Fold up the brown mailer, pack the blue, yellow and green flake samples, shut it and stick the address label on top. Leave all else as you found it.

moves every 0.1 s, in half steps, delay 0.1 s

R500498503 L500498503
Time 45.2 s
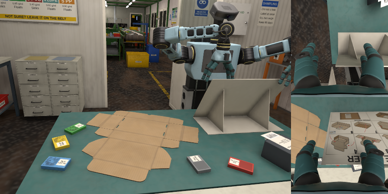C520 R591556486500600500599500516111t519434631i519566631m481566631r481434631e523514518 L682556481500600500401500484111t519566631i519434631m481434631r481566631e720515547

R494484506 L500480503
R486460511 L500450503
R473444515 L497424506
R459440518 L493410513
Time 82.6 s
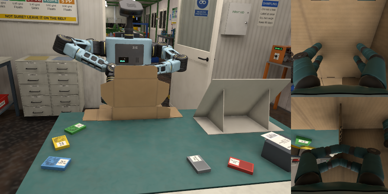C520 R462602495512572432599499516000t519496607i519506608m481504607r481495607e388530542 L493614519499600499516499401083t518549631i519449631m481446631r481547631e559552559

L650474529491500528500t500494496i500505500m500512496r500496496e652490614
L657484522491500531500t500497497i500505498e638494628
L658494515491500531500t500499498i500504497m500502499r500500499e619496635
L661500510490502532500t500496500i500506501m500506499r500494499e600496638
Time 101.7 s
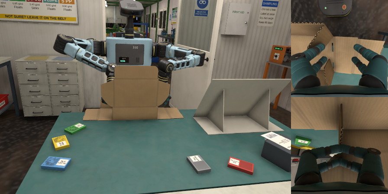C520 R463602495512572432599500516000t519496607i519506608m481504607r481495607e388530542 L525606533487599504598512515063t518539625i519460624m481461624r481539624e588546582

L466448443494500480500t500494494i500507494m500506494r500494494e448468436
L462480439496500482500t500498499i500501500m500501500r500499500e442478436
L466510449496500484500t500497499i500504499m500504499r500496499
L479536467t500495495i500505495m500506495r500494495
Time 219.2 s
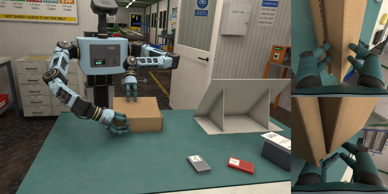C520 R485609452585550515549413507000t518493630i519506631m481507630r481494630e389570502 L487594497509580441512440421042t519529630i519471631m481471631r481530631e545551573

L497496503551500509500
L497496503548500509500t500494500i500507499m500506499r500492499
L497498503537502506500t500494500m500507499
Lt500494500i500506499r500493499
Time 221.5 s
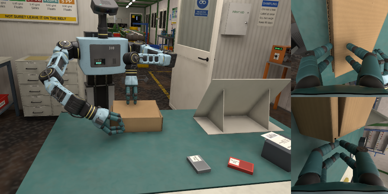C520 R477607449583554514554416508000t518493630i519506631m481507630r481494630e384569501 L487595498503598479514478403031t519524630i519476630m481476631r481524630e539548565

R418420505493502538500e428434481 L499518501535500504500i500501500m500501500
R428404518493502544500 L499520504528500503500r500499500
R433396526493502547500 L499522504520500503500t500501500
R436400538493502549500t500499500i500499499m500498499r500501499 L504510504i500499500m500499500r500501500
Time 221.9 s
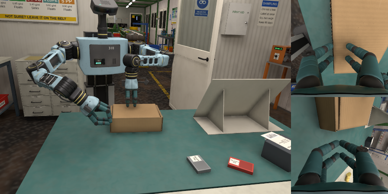C520 R464596449571570511569428510000t518493630i519506631m481507630r481494630e372561498 L486597498500600497514497401029t519523630i519477630m481477630r481523631e535547560

R437410553493500549500t500492501i500508500m500506500r500493500 L513490504t500504500i500497500m500497500r500503500
R437422570493500549500t500483501i500517501m500514501r500485501 L521472504t500506501i500494501m500494501r500506501
R437432584493500549500t500483501i500518501m500516501r500484501 L527458504i500494501m500494501r500506501
R449448579491496548500t500489500 L532452507
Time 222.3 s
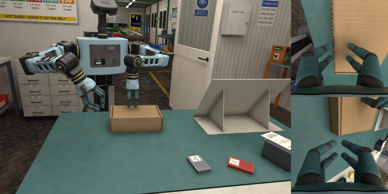C520 R454583456552585507584448512018t518482631i519516631m481515631r481485631e365550497 L488596499500600500514500401038t519528631i519474631m481473631r481527631e534547560

R466466556491488545500t500496500i500506500m500506500 L538444510i500497500
R484482530491480542500t500500499i500501500 L548438514t500501500
R496492513491476540500t500501500e555468485 L561432519
R503496506490474538500t500501500e564468488 L569428522
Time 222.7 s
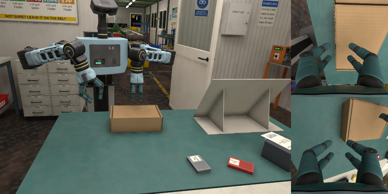C520 R448578464533594505593467517033t519475631i519525631m481523631r481477631e364543497 L493589500500600500514500401043t519530631i519470631m481471631r481529631e537544562

R504496504491474537500t500501500i500499500 L572426525
R503496506490474535500m500499500 L558432547
R503498506490474535500t500501500r500501500 L531446582e543476558
R503500506493502530500t500501500i500499500 L505460616e549472572
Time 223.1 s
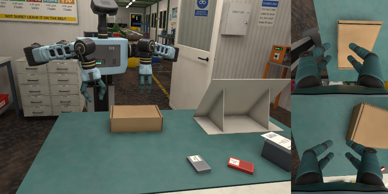C520 R448578465511599503594488533031t519476631i519524631m481523631r481477631e372539495 L504577504499600499514499401044t519530631i519470631m481470631r481530631e542540568

R501498504496550521500 L488472639e549474581
R500498503499596510500 L481476648503500500500e545476585
R499498501499626504500 L476478653
R499500501499638501500 L478482629
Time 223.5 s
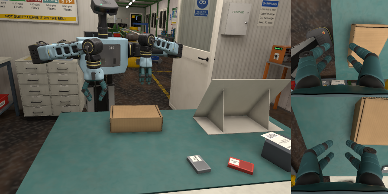C520 R448578465500600500600500509030t519477631i519523631m481523631r481477631e378537495 L503572524500600498514498401044t519530631i519470631m481470631r481530631e550536580

R499500501500644500500 L484490586
R499500501500644500500e503500500
R499500501500646500500
R499500501500646500500 L497500506
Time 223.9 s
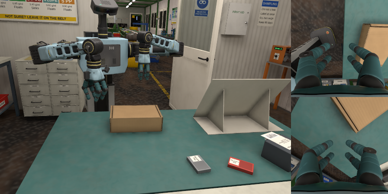C520 R448578465500600500579500438030t519477631i519523631m481523631r481477631e379537495 L501571537500600499514499401044t519530631i519470631m481470631r481530631e554535589

R499498501499646499500e500498500
R500498503499644499500
R499498501499644499500
R497500503500644500500e503496500
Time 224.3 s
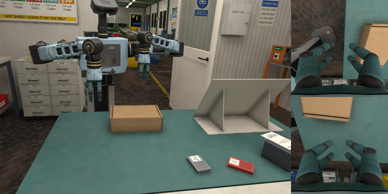C520 R448578465500600500514500401029t519477631i519523631m481523631r481477631e379537495 L501571538500600500514500401044t519530631i519470631m481470631r481530631e554535589

R499500501500646500500
R499498501500622500500
R499498501500582500500
hold
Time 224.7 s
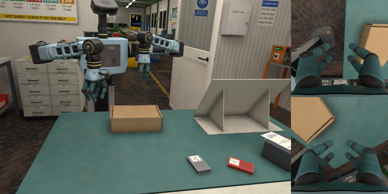C520 R448578465500600500445500416030t519477631i519523631m481523631r481477631e379536495 L501571538500600500514500401044t519530631i519470631m481470631r481530631e554535589

hold
hold
hold
hold
hold
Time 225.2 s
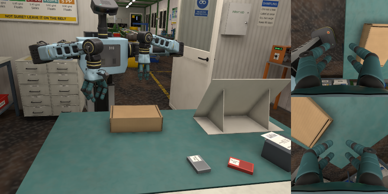C520 R448578465500600500436500423030t519477631i519523631m481523631r481477631e379537495 L501571538500600500514500401044t519530631i519470631m481470631r481530631e554535589

hold
L497498500
hold
hold
L497498500
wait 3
B502501501
B507503505
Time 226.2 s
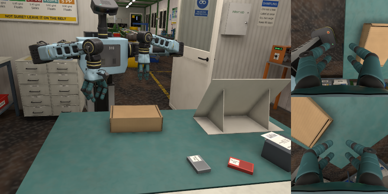C520 R448578465500600500436500423030t519477631i519523631m481523631r481477631e379537495 L501571537500600500514500401044t519530631i519470631m481470631r481530631e554535589

B515506510
B523510515
B530514520
B537518525
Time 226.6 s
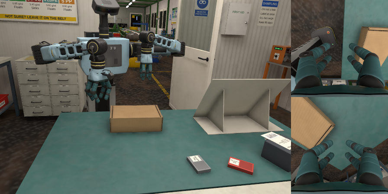C520 R455578461500600500438500422030t519477631i519523631m481523631r481477631e386537490 L506570535500600500516500401044t519530631i519470631m481470631r481530631e558535588

B543521529
B548523532
B552525534
B555526537
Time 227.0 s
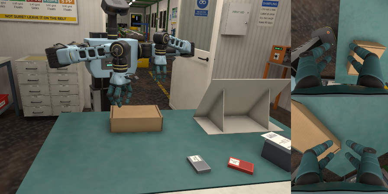C520 R481578452500600500444500417030t519477631i519523631m481523631r481477631e410537475 L526570530500600500524500403044t519530631i519470631m481470631r481530631e574535586

B557527538
B557528539
R499498504 B557528539
B556527538
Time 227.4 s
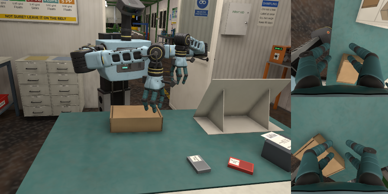C520 R513578443500600500452500412030t519477631i519523631m481523631r481477631e443537457 L550571525500600500533500406044t519530631i519470631m481470631r481530631e595535586

B553525536
B549524533
B545521530
B539518526
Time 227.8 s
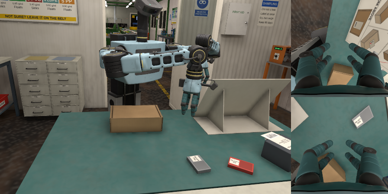C520 R553578437500600500463500407030t519477631i519523631m481523631r481477631e477537444 L580571522499600500544500410044t519530631i519470631m481470631r481530631e614535588

B532515522
B525512517
B518508512
B510504506
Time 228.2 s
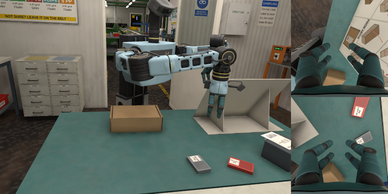C520 R574578436499600500469500405030t519477631i519523631m481523631r481477631e499536438 L596571523499600500549500413044t519530631i519470631m481470631r481530631e627535591

hold
hold
hold
hold
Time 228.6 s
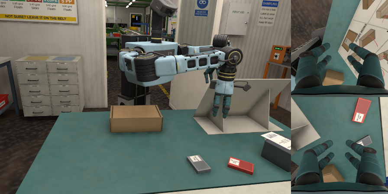C520 R579578436500600500470500405030t519477631i519523631m481523631r481477631e503536437 L600570523500600500551500414044t519530631i519470631m481470631r481530631e629535591

hold
R518508496510510493500
R533514493520518483500
R542520492528526475500
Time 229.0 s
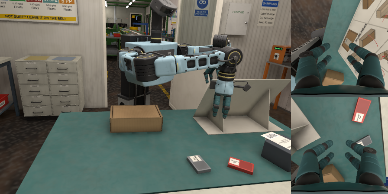C520 R579578436500600500470500405030t519477631i519523631m481523631r481477631e504537437 L600571523500600500551500414044t519530631i519470631m481470631r481530631e629535591

R547522490533528471500
R544520490533530471500
R544520490534532469500
R541520490536532471500
